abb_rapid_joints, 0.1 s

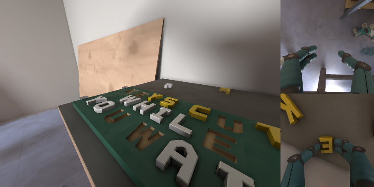R joints 90 88 -68 77 98 -84 -89, 540 -490 25, -1 0 -100, -17 99 0, 37, tips 0 -28 145, 12 26 147, -12 27 147. L joints 80 142 -76 98 -57 78 -139, 251 636 153, 0 0 -100, -43 -90 0, 56, tips 0 37 145, 12 -35 147, -12 -36 146. Torso joints 386. Base. Camera 183 31 130, 88 32 -34, 34 -94 0
T_ROB_R: MoveAbsJ [90.0,88.2,-68.1,76.8,98.2,-83.6,-89.1], vmax, fine, tool0;
T_ROB_R: g_MoveTo 37.0;
T_ROB_R: Set_thumb [0.0,-27.8,145.5];
T_ROB_R: Set_index [11.5,25.6,147.0];
T_ROB_R: Set_middle [-11.5,27.0,146.8];
T_ROB_L: MoveAbsJ [80.3,142.5,-76.1,98.2,-57.5,78.1,-139.1], vmax, fine, tool0;
T_ROB_L: g_MoveTo 56.0;
T_ROB_L: Set_thumb [0.0,37.4,145.4];
T_ROB_L: Set_index [11.5,-35.4,146.6];
T_ROB_L: Set_middle [-11.5,-36.1,146.4];
Set_torso [385.7];
Set_base [0.0,0.0,0.0];

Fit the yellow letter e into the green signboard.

T_ROB_R: MoveAbsJ [89.6,88.0,-68.1,76.8,98.1,-83.2,-89.1], vmax, fine, tool0;
T_ROB_R: g_MoveTo 27.8;
T_ROB_R: Set_thumb [0.0,-22.8,145.5];
T_ROB_R: Set_index [11.5,19.6,147.0];
T_ROB_R: Set_middle [-11.5,22.0,146.8];
T_ROB_L: g_MoveTo 55.9;
T_ROB_L: Set_thumb [0.0,37.1,145.3];
T_ROB_L: Set_index [11.5,-36.1,146.7];
T_ROB_L: Set_middle [-11.5,-36.3,146.3];
Set_base [-0.1,-0.1,0.0];
